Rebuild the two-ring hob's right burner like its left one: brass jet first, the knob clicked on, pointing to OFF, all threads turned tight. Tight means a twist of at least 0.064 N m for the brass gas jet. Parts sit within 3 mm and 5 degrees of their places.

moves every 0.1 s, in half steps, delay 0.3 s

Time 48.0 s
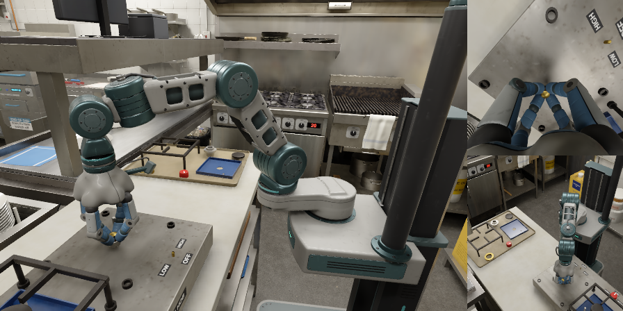C523 R435602375500600500473500404011t500485657i515500657m500515657r485500657e498526409

R500498500500608500500
R500498500500608500500
R500496500500606500500e502498497
R500496500500606500500
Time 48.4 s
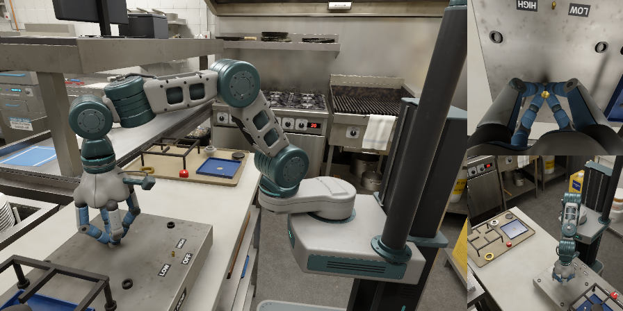C523 R435602375500600500419500442011t500485657i515500657m500515657r485500657e499525407

R500498500500608500500
R500498500500608500500
R500496500500608500500
R500496500502608501500
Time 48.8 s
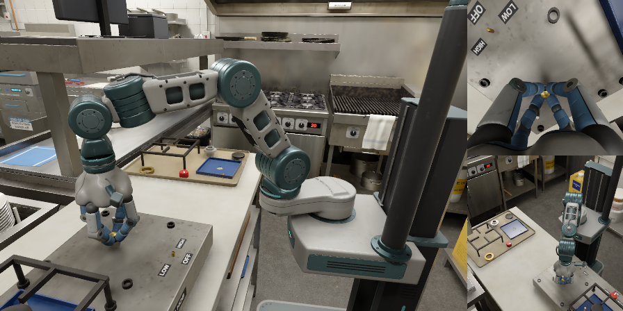C523 R435602375500600500403500525011t500485657i515500657m500515657r485500657e499525405

R500498500502608501500
R500498500500608500500
R500498500500608500500
R502498501500608500500
